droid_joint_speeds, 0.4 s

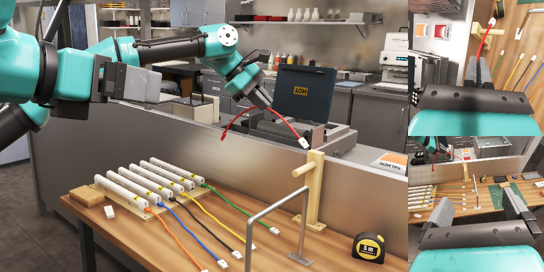R joints -32 -29 127 100 -40 58, 342 -243 1321, 96 -6 -26, -2 -99 15, 94. L joints -25 57 34 3 58 106, 847 -57 1203, 45 -54 -71, -87 -10 -48, 4. Camera 103 -666 1404, 63 72 -30, 75 -66 1

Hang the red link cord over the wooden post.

[0.00, 0.00, 0.00, 0.00, 0.00, 0.00, 0.00, -0.21, 0.21, 0.11, -0.45, -0.67, 0.38, 1.00]
